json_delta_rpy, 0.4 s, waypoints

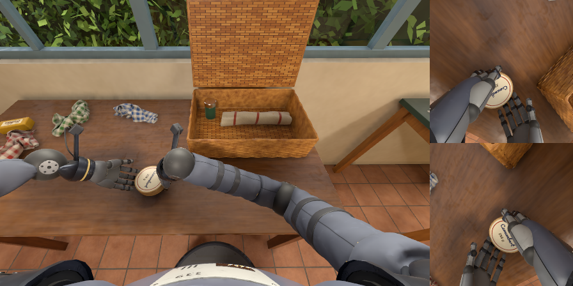R 384 232 117, 9 94 -32, 30 -33 -90, 30, tips 56 104 74, 26 143 97, 5 153 102, -18 145 97, -40 123 85. L 382 238 118, 10 -95 -31, -29 -33 90, 30, tips 56 -104 74, 27 -142 99, 4 -156 97, -18 -147 95, -39 -121 88. Base. Head 0 52. Camera 126 1 595, 62 0 -79, 0 -100 0

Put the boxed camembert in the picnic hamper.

{"right": {"position": {"x": -1.7, "y": 3.3, "z": 13.9}, "rotation": {"roll": 1.2, "pitch": 0.0, "yaw": 0.3}, "grip": 0.27, "thumb": {"thumb_x": 0.3, "thumb_y": 0.0, "thumb_z": -0.2}, "index": {"index_x": 0.5, "index_y": 0.1, "index_z": 0.2}, "middle": {"middle_x": -0.5, "middle_y": -6.8, "middle_z": 7.1}, "ring": {"ring_x": 1.0, "ring_y": -3.7, "ring_z": 4.5}, "little": {"little_x": 0.0, "little_y": 0.3, "little_z": 0.2}}, "left": {"position": {"x": 0.0, "y": -3.8, "z": 13.0}, "rotation": {"roll": -1.0, "pitch": -0.1, "yaw": -0.2}, "grip": 0.30, "index": {"index_x": 0.0, "index_y": -2.3, "index_z": -4.3}, "middle": {"middle_x": 0.5, "middle_y": 3.2, "middle_z": 4.1}, "ring": {"ring_x": 2.0, "ring_y": 5.9, "ring_z": 6.9}, "little": {"little_x": -0.7, "little_y": -2.2, "little_z": -3.2}}}
